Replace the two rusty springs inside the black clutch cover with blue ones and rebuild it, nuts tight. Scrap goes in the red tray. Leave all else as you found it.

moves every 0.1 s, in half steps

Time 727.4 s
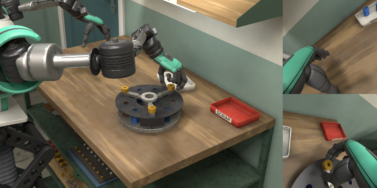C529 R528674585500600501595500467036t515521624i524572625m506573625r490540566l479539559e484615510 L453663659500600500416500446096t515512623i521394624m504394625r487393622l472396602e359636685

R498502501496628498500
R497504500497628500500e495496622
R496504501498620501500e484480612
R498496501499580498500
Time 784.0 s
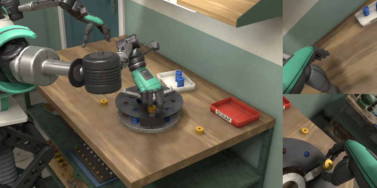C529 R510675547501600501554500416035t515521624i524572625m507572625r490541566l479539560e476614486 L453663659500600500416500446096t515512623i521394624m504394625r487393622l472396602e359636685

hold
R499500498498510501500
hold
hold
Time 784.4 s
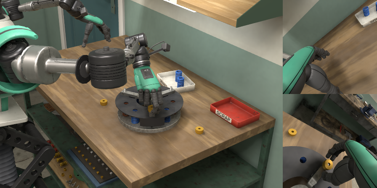C529 R509675547500600500537500407035t515521624i524572625m507572625r490541566l479539560e478613490 L453663659500600500416500446096t515512623i521394624m504394625r487393622l472396602e359636685

Rt500505500i500495500m500496501
R500500500500498500500
R500500497t500505500i500495500m500496500
R499498496500498500500t500504500i500495500m500494500
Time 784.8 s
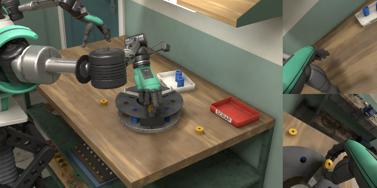C529 R509675547500600500538500407026t515526624i524567625m507568626r490541566l479539560e478614490 L453663659500600500416500446096t515512623i521394624m504394625r487393622l472396602e359636685

R497498497500498500500t500504500i500495500m500494500
R499498498500496500500t500499500i500495500m500495500
R500500500500494500500t500501500i500499500m500499500
R500500500500492500500t500510497i499495498m499496498r500500499l500500499
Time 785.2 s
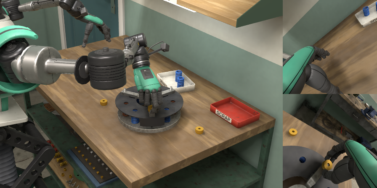C529 R509675546500600500540500408023t515526625i524563626m507564626r490541566l479539560e478614489 L453663659500600500416500446096t515512623i521394624m504394625r487393622l472396602e359636685

R498500501500484500500t501520494i499492497m499492496r500500497l501500497
R498500501500470500500t502525492i498489496m499489495e493494482
R499500498501434502500r500500497
R499500498503398503500t501522493r500500497l501500497
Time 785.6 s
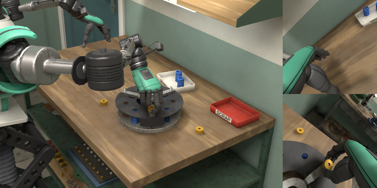C529 R509675547500600500561500420019t516529624i524563625m506563625r490540563l479539557e476613485 L453663659500600500416500446096t515512623i521394624m504394625r487393622l472396602e359636685

R497500500503378503500
R497500500501372502500r500500497
R497502500501372502500i498489497r500500497l500500498
R496502501503376500500
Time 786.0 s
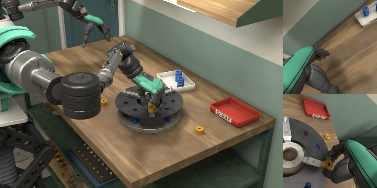C529 R510675547499600499600501494019t516529624i523563625m506563625r491540559l479539554e461622466 L453663658500600500416500446096t515512623i521394624m504394625r487393622l472396602e359636685

R496502501504382502500t500522493r500501498l500500498
R497502503504388502500e439538463
R498502501503392503500
R497502503503396503500t501521493i499488496r499501499l500501499
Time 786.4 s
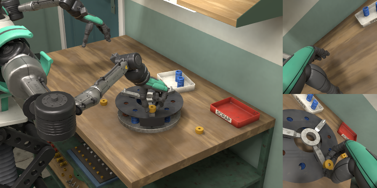C529 R509675546500600499575501566018t514529624i523563625m506564625r491541557l479539552e449629457 L453663658500600500416500446096t515512623i521394624m504394625r487393622l472396602e359636685

R497502500503396503500
R497502500504394502500
R498500501504390502500i498490497r500501499l500501499
R498500501501384502500
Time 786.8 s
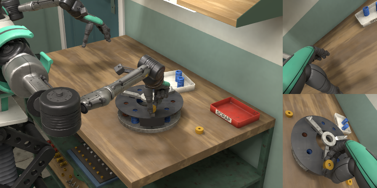C529 R509675546500600500513500599018t514529624i524562625m506563625r490542557l478541552e453626460 L453663659500600500416500446096t515512623i521394624m504394625r487393622l472396602e359636685

R500500500500376503500
R500500500500372503500
R500500500501370504500e579456593
R500498500501370502500
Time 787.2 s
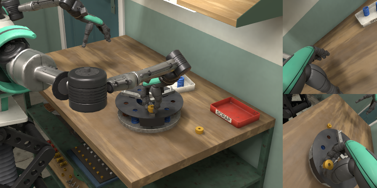C529 R509675546501600500433501574018t515529624i524562625m506563625r490542556l478541551e469618474 L453663659500600500416500446096t515512623i521394624m504394625r487393622l472396602e359636685

R500498500500372503500e561464601
R498498501500372503500
R498496501498370501500
R498496501498370501500e526480573
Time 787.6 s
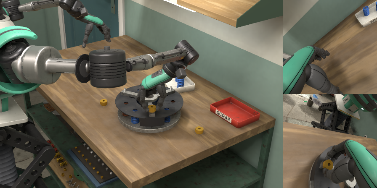C529 R510675547501600501400501495018t515529624i524562625m506563625r490542556l478541551e479613492 L453663659500600500416500446096t515512623i521394624m504394625r487393622l472396602e359637685

R498496501498372501500
R498496501497406503500
R497496500496454501500
R497498500497488500500
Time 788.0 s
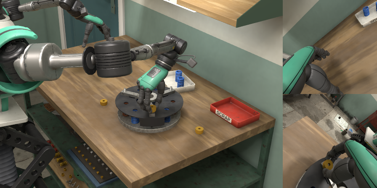C529 R509675547500600501423500436018t516529624i524562626m506563625r490542556l478541551e481611499 L453663659500600500416500446096t515512623i521394624m504394625r487393622l472396602e359636685

hold
hold
R497496500497504500500t499515496i499493498m500493498
R497494500497508500500t500504499i500498499m500498499
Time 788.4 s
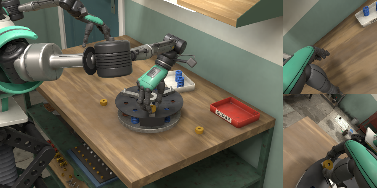C529 R509675547500600500422500437019t515529624i524562626m506563625r490542556l478541551e481611499 L453663659500600500416500446096t515512623i521394624m504394625r487393622l472396602e359636685

R497494500499516498500t500499500i500501500m500501500
R497494500499528498500t500499500i500502500m500501500
R500496500499564498500t500499500i500502500m500502500e494504481
R500498500499602498500t500499500i500503500m500503500
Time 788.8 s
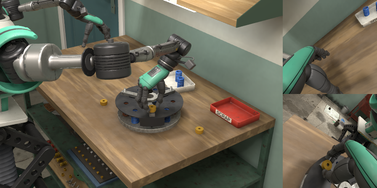C529 R509674547500600500407500464024t515526625i524565626m506565625r490542556l478541551e481611498 L453663659500600500416500446096t515512623i521394624m504394625r487393622l472396602e359636685

R502500499499624498500t500494500i499508500m500507500r500499502l500499501e480510441
R499500498500628500500i499508500r500497503l501497503
R499500498500630500500t500497500i500505500r500498506l501498505
R499498498500630497500e446524399
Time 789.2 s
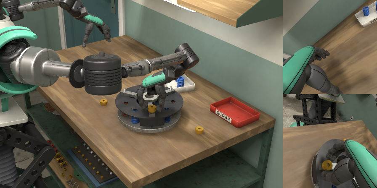C529 R509674547500600499413500550036t515521625i523572626m506571625r490540561l479539555e475615484 L453663659500600500416500446096t515512623i521394624m504394625r487393622l472396602e359637685

R497500500500628497500r500500503
R497500500500628497500m501500500r500500502l500501503
R497502500499630498500r500500502
R498498501499628498500r500500502l500500503
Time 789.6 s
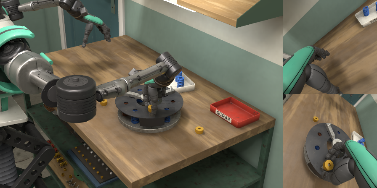C529 R509674546499600499484501599035t515521625i524572626m507571625r490540564l479540558e461622466 L453663659500600500416500446096t515512623i521394624m504394625r487393622l472396602e359636685

R500498503500620497500r500500502e426546445
R500498503500612497500r500500502
R500498503500608497500
R498500501499606498500
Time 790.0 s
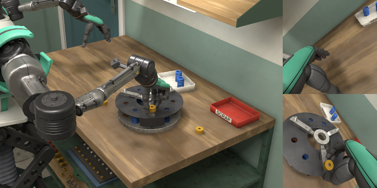C529 R509674546499600500558501581035t515521625i524572626m507571625r490540566l479539560e449629457 L453663659500600500416500446096t515512623i521394624m504394625r487393622l472396602e359636685

R498498501497604497500
R500498500497606497500
R503498500497612497500
R503498500497618497500
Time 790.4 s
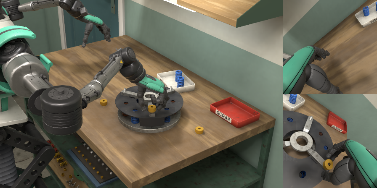C529 R509674547499600501598500520035t515521625i524572626m507571625r490540566l479539560e453626460 L453663659500600500416500446096t515512623i521394624m504394625r487393622l472396602e359636685

R502498499497624497500e592448579
R502500499496628498500
R502500499496630498500e589440611 Le500498500
R499504498494630500500
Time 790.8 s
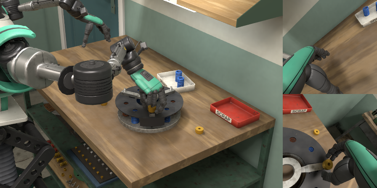C529 R509675547500600502578501438035t515521625i524572626m507571625r490540566l479539560e470616476 L453663659500600500416500446096t515512623i521394624m504394625r487393622l472396602e359636685

R502500499494628500500
R498500501494590500500
R497498500497542500500
hold
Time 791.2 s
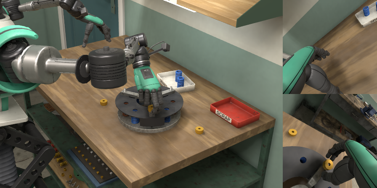C529 R509675547501600500537500407035t515521625i524572626m507571625r490540566l479539560e478613490 L453663659500600500416500446096t515512623i521394624m504394625r487393622l472396602e359636685

hold
hold
Rt500506500i500495500m500495500
R501500502498498501500i500494500
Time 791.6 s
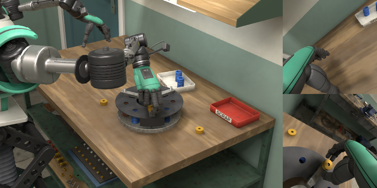C529 R509675547500600500537500407030t515524625i524570626m507569626r490540566l479539560e478613490 L453663659500600500416500446096t515512623i521394624m504394625r487393622l472396602e359636685

R500500500t500506500i500494500m500494500
R499500498500498500500t500506500i500494500m500494500
R499500498t500505500i500494500m500494500
R500500500500496500500t499500500i500496500m500499500e500492500
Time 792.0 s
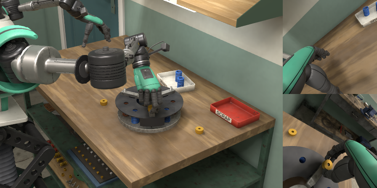C529 R509675547500600500539500408021t516528625i524564626m507564626r490540566l479539560e478613490 L453663659500600500416500446096t515512623i521394624m504394625r487393622l472396602e359636685

R500500500500494500500t500510497i499495498m499496498r500500499l500500499
R500500500500492500500t501519494i498492497m499493496r500500497l501500497
R500500500500484500500t502525491i498489496m499489495
R500498500501470502500r500500497
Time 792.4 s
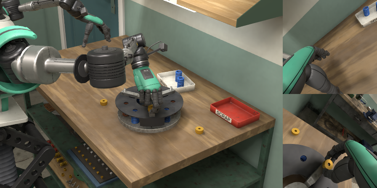C529 R509675547500600500547500412018t516530624i524563625m506563625r490540563l479539557e477613489 L453663659500600500416500446096t515512623i521394624m504394625r487393622l472396602e359636685

R499498498501434502500t502524492i498488496r500500497l501500497
R499500498501398502500m500489496
R499500498501378502500r500500497
R498500501503372503500r500500497l500500498
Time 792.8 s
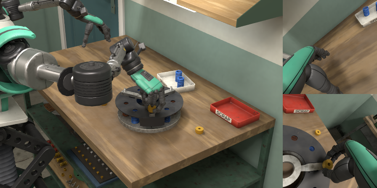C529 R509675547500600500592500461018t516530624i524563625m505563625r491540560l479539554e470617476 L453663659500600500416500446096t515512623i521394624m504394625r487393622l472396602e359636685

R498502501503374503500
R497502503504376502500
R497502503504382502500t501523492r499501499l500501499
R497502503504386502500
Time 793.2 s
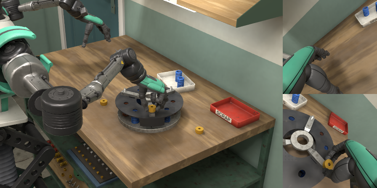C529 R510675546500600499591501543018t515530624i524563625m505563625r490540558l479540553e453626459 L453663658500600500416500446096t515512623i521394624m504394625r487393622l472396602e359636685

R497502503504392502500
R497502503504396502500r500501499l500501499
R497502503503396503500
R497502503503392503500
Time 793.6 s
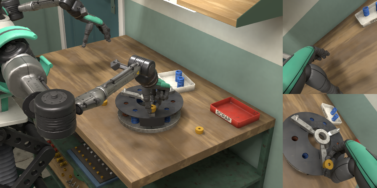C529 R510674546501600499540501592018t515530624i524563625m505563625r490541557l478541552e449627457 L453663659500600500416500446096t515512623i521394624m504394625r487393622l472396602e359636685

R497502503503390503500r500502499l500501499
R496500501503384503500
R497500500501378504500e579464564
R498500501501372504500
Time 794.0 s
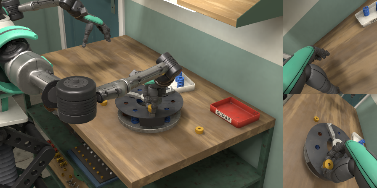C529 R510675546501600500461501592018t515530624i524563625m505563625r490543556l478542551e461623466 L453663659500600500416500446096t515512623i521394624m504394625r487393622l472396602e359636685

R498498501500370503500e580458592
R497498500500370503500
R497498500500372503500e560468599
R498496501500372503500
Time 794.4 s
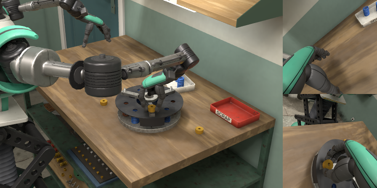C529 R510675547500600500404500527018t515530624i524563625m505563625r490543556l478542551e475616484 L453663659500600500416500446096t515512623i521394624m504394625r487393622l472396602e359636685

R500494500501372502500e537474585
R499492498500372503500
R500490500498374501500e515478553
R498490501498408501500e506480532
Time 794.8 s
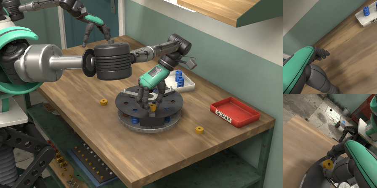C529 R510674547500600501417500444018t515530624i524563625m505563625r490543556l478542551e481612498 L453663659500600500416500446096t515512623i521394624m504394625r487393622l472396602e360637686

R499494498499456498500
hold
hold
R500498500500500500500
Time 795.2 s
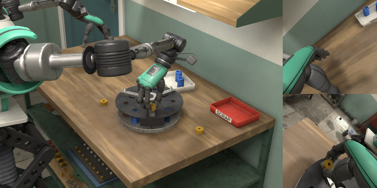C529 R509673547500600500423500436018t515530624i524563625m505563625r490543556l478542551e481610499 L453663659500600500416500446096t515512623i521394624m504394625r487393622l472396602e359636686

hold
R499498498500500500500
hold
hold
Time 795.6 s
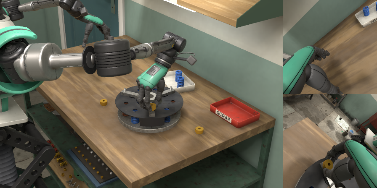C529 R509673547500600500423500436018t515530624i524563625m505563625r490543556l478542551e481610499 L453663659500600500416500446096t515512623i521394624m504394625r487393622l472396602e359636686

R500496500
R500490500
R499478496500518500500
R499468490500544500500
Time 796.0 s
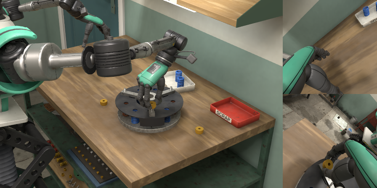C529 R509671546500600500418500442018t515530624i524563625m505563625r490543556l478542551e481610499 L453663659500600500416500446096t515512623i521394624m504394625r487393622l472396602e359636686

R501470480499568498500
R503480470499584498500e482508452
R504490465500592500500e476510439
R504494462500594500500e469512431 Le500494500
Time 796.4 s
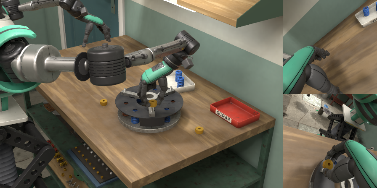C529 R510667540500600500400500497018t515530624i524563625m505563625r490543556l478542551e478611490 L453663659500600500416500446096t515512623i521394624m504394625r487393622l472396602e359636685

R503498460499594498500e464520425 Le503506500
R504500462499594498500e454528420
R504500465502594499500e447532418
R502504463502594499500
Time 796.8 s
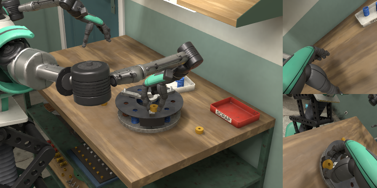C529 R511667533500600500419500559018t515530624i524563625m505563625r490543556l478542551e469616474 L453663659500600500416500446096t515512623i521394624m504394625r487393622l472396602e359636685

R502508463499594498500
R502514466497592500500
R502520472500592500500
R502526475500594500500e419560446
